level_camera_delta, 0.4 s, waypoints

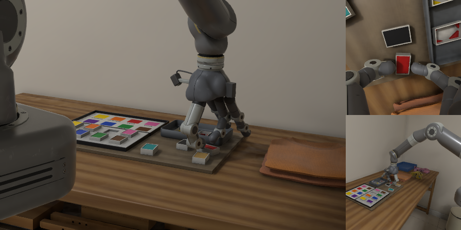R 98 345 1151, 4 100 4, 63 -6 77, 28, tips 0 -27 158, 30 125 157, 0 24 160, -30 119 162. Camera 374, 1 24 97, 100 -6 0

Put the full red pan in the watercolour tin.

R500504501500501500492t500505500i500501500m500495500r500505495
